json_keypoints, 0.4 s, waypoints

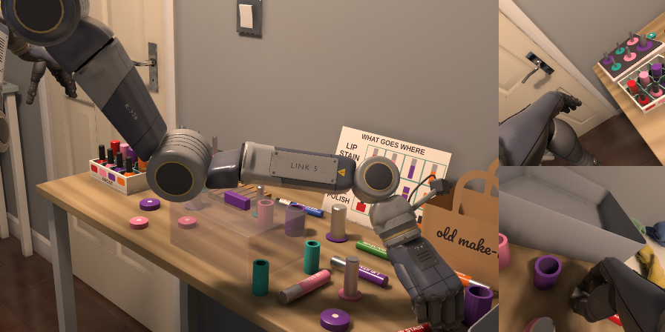R 423 -685 19, 19 -8 -98, -35 -94 1, 9, tips 15 30 125, 15 64 126, 6 44 74, -10 40 66, -22 39 59. L 382 377 192, 0 0 -100, -100 0 0, 96, tips 15 12 123, 21 -106 124, 4 -106 125, -13 -107 122, -28 -104 102. Base. Camera -341 -1016 539, 68 65 -33, 70 -72 2
{"right": {"points": [400.1, -676.0, 136.4, 428.0, -672.0, 18.9, 418.0, -698.8, 19.1], "thumb": [15.2, 30.4, 124.8], "index": [15.1, 64.5, 125.7], "middle": [6.3, 43.6, 74.0], "ring": [-9.9, 39.9, 66.1], "little": [-21.6, 39.2, 59.3]}, "left": {"points": [382.5, 377.2, 312.2, 324.2, 377.3, 192.3, 440.2, 377.4, 192.1], "thumb": [15.0, 12.0, 123.1], "index": [21.1, -105.7, 124.2], "middle": [4.0, -106.2, 125.3], "ring": [-12.6, -106.9, 121.5], "little": [-28.1, -104.4, 102.2]}, "base": [0.0, 0.0, 0.000]}

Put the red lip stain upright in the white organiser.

{"right": {"points": [401.6, -675.9, 141.8, 426.6, -672.4, 23.8, 417.7, -696.3, 24.0], "thumb": [15.1, 32.5, 123.5], "index": [15.1, 62.4, 125.2], "middle": [6.3, 43.6, 72.9], "ring": [-9.9, 39.9, 65.1], "little": [-20.8, 39.3, 58.6]}, "left": {"points": [382.4, 377.0, 312.3, 324.2, 377.1, 192.3, 440.2, 377.2, 192.2]}, "base": [0.1, -0.1, 0.000]}
